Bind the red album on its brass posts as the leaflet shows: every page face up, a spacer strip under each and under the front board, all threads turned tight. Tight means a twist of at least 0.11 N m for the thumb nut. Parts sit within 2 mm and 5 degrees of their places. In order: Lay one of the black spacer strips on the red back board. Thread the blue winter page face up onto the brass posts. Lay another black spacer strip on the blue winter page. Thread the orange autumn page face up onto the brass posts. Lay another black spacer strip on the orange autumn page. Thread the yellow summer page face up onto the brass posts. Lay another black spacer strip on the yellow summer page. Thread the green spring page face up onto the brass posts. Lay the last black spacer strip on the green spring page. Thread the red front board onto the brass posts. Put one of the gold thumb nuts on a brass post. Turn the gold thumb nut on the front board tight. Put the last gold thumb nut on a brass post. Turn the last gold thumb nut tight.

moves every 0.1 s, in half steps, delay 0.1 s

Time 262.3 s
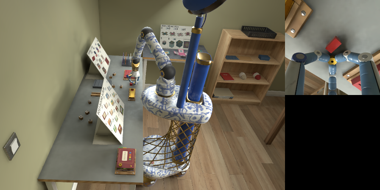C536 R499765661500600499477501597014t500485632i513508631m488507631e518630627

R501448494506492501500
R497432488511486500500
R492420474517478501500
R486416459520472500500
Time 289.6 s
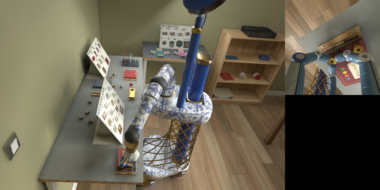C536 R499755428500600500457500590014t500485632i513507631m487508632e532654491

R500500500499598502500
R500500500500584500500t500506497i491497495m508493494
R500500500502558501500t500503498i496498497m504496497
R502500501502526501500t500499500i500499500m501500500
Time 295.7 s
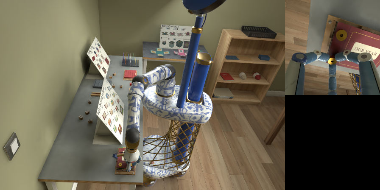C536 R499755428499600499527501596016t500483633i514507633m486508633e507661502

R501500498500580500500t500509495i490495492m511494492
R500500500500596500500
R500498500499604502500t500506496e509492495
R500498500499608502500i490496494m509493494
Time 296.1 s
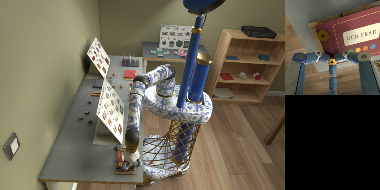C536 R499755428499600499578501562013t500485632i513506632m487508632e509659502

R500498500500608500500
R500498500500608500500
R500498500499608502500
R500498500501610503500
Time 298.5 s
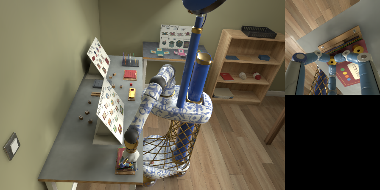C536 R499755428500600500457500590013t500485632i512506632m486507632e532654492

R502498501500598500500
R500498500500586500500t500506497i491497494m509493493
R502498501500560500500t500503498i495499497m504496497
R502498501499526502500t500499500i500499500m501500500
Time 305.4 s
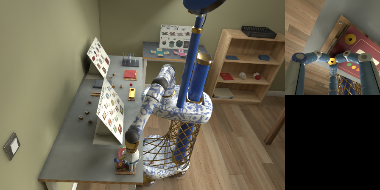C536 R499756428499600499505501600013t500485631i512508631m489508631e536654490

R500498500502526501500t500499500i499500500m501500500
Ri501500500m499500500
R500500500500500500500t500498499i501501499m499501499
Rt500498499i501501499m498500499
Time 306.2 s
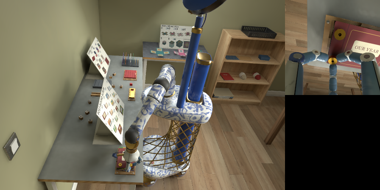C536 R499755428499600499532501595023t500480632i517510631m484511631e537655490

Rm498500501
R499498502500494500500
R499496502500484500500
R500494500500466500500
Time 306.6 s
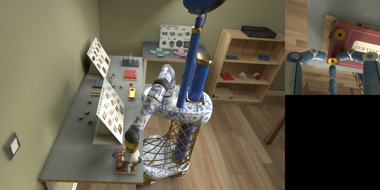C536 R499755428499600499530501595032t500476633i521512632m479512632e537655490

R500494500500448500500
R500496500500436500500
R500498500500428500500
R500498500500416500500
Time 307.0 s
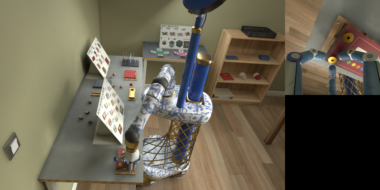C536 R499754428499600500494500600032t500476633i521512632m479512633e535654491

R499498502500402500500
R500500500501394498500
R500500500501394498500
R500500500499394497500
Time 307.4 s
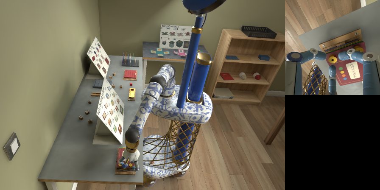C536 R499754428499600500438499578032t500476633i521512632m479512633e531653492

R499498502498394499500
R500498500500394500500
R500500500501394498500
R500500500501396498500
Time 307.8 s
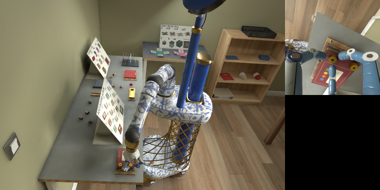C536 R499754427499600500400499499032t500476633i521512632m479512633e527652494

R500500500500394500500
R500498500500394500500
R500500500501394498500
R499500502501394498500
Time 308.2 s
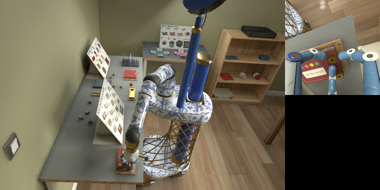C536 R499754427498600500431499427032t500476633i521512632m479512633e523653495

R500498500501394498500
R500498500500394500500
R500500500500394500500
R502500501501394498500
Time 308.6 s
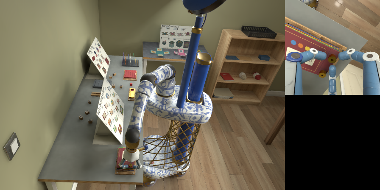C536 R499754427498600500505500400032t500476633i521512632m479512633e519654497

R499500502501394498500
R499500502501394498500
R500500500500396500500
R502498501500394500500
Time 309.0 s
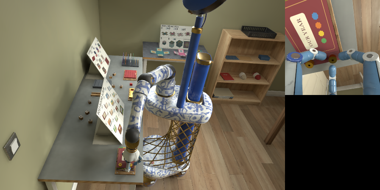C536 R499754428499600500576501435032t500476633i521512632m479512633e515655499

R500498500501396498500t500502500i499500500m501499500
R500500500501404498500t500503499i498499499m502499499
R500500500500420500500t500501500i499500500m501500500
R502498501500450500500t500501499i498499499m502499499
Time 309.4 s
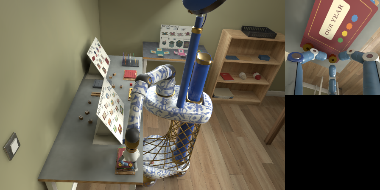C536 R499754427499600500600501506030t500477632i520512632m480512632e512657500

R500500500500480500500t500500501i500500501m501500500
hold
Rm500500501
Rt500501500i499499500m501499501
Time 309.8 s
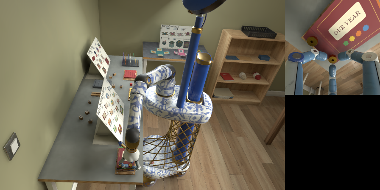C536 R499754427499600500596501529028t500478633i519511632m481511632e511658501

Rt500505500i495497500m504498501
R500504500m504497500
R500506500t500505500i495497500m505497500
R499506502500502500500t500504500i495497500m505497500
R499504502500504500500t500504500i498499500m505497500
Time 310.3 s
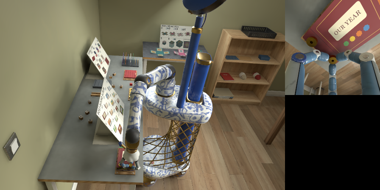C536 R499755427499600499596501529019t500483633i515509633m485509633e511658500

R500502500500508500500t500500499i498499498m502499498
R500502500500524500500t500505495i491495493m509495493
R499502502500544500500t500510492i485491488m515492488
R500500500500562500500t500512492i482490486m517490486
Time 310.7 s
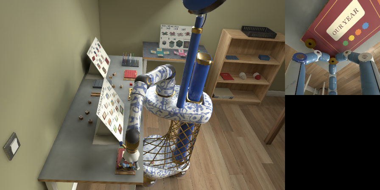C536 R499756427499600500598501519015t500485632i514508632m487508632e511658500

R500500500499574502500i483491487m516491487
R500500500499580502500
R500498500500580500500m515491488
R502498501500580500500
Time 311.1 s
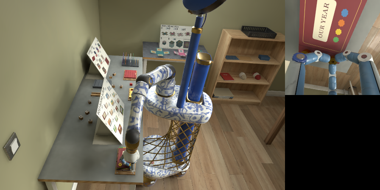C536 R499756427498600500595502467013t500485631i513507632m488507631e514657499

R502498501499582502500
R500498500499582502500
R500498500498580499500
R500498500498580499500
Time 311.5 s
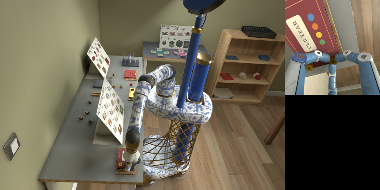C536 R499756427498600500558501419013t500485631i513507632m488507632e517656498

R500498500499578502500
R500500500499574502500
R500500500500566500500
R500498500500558500500
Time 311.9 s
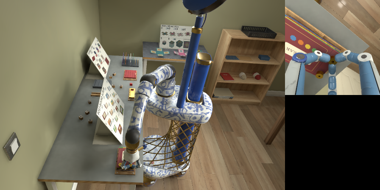C536 R499756428498600500503500400013t500486631i513507632m488506632e520655497

R500498500500552500500
R500498500499548502500
R500498500499548502500
R500498500500550500500m516493488
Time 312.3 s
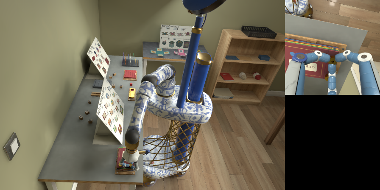C536 R499756428499600500467500406012t500486631i513507631m488506632e522654496

R500498500500550500500
R500498500500548500500
R500498500500548500500
R500498500499548502500
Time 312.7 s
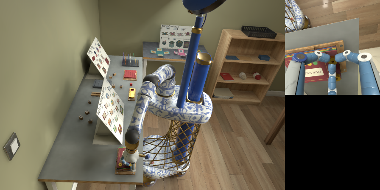C536 R499756428499600500431500428012t500486631i513507631m488506632e523654495

R500498500499548502500
R501498498500548500500
R500498500500548500500
R500498500500550500500
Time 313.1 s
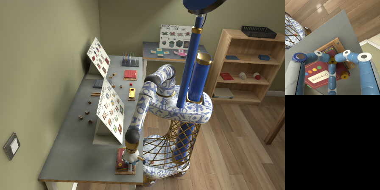C536 R499756428499600500409499458012t500486631i513507631m488506632e525654494

R500498500500550500500
R500498500500548500500
R500498500500548500500
R500498500502548501500
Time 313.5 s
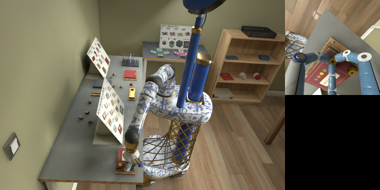C536 R499756428499600500400499494012t500486631i513507631m488507632e527654493

R500498500501548503500
R500498500499548502500
R500498500500550500500
R498498499500550500500t500510494i483494489m514491489
